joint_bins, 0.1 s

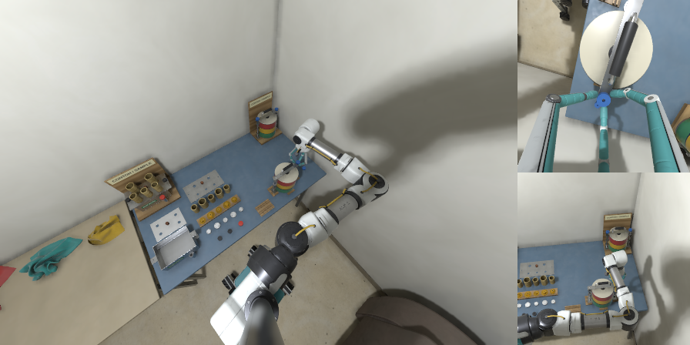R joints 90 110 -88 111 90 -91 24, 281 -676 196, 0 0 -100, 92 -39 0, 28, tips 0 -19 200, 18 11 200, -18 11 199. Torso joints 393. Base. Head -46 59. Camera 35 -62 1102, 36 -37 -86, -72 -69 0

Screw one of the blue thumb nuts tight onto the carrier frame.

128 128 128 128 128 128 128 36 128 127 128 130 129 128 126 128 128 128 128 128 128 128 128
